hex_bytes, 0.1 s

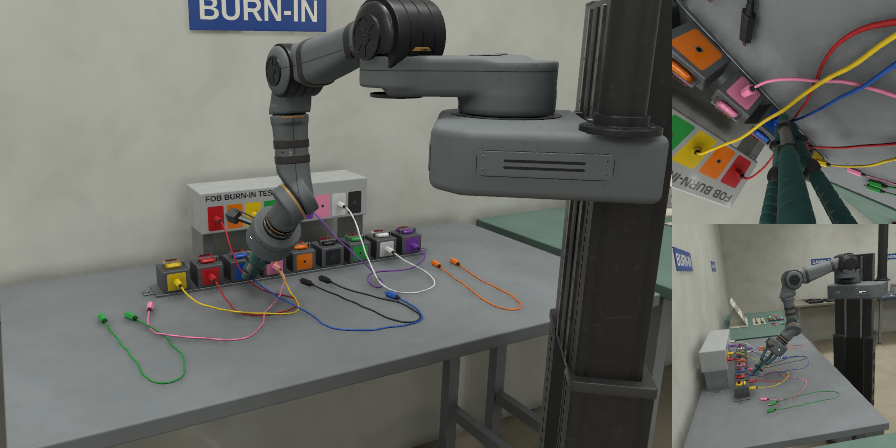R -189 484 1369, -39 69 61, 37 72 -59, 8. Base. Camera 526, 0 26 96, 100 0 0

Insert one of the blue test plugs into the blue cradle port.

800800800800800800C7A800800800
